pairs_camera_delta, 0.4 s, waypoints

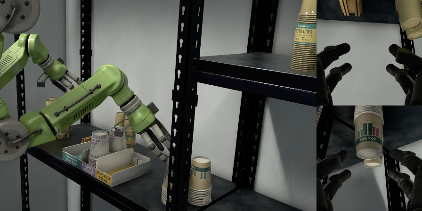R 23 123 1035, 61 76 23, -6 -25 97, 63, tips 18 -40 147, 18 39 147, -18 39 147, -18 -40 147. L -348 -72 1446, 43 56 71, -76 -20 62, 59, tips 18 38 147, 18 -37 147, -18 -38 147, -18 38 147. Base. Camera 1215, 5 -97 -25

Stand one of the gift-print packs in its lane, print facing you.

R: position x=+28 y=+31 z=+9 rotation rx=+0.1 ry=-3.0 rz=+2.9 grip=+1 thumb thumb_x=+0 thumb_y=+0 thumb_z=+0 index index_x=+0 index_y=+0 index_z=+0 middle middle_x=+0 middle_y=+0 middle_z=+0 ring ring_x=+0 ring_y=+0 ring_z=+0 | L: position x=+1 y=+0 z=+0 grip=+1 thumb thumb_x=+0 thumb_y=+0 thumb_z=+0 index index_x=+0 index_y=+0 index_z=+0 middle middle_x=+0 middle_y=+0 middle_z=+0 ring ring_x=+0 ring_y=+0 ring_z=+0 | base forward=+0 left=+0 turn_left=+0.0
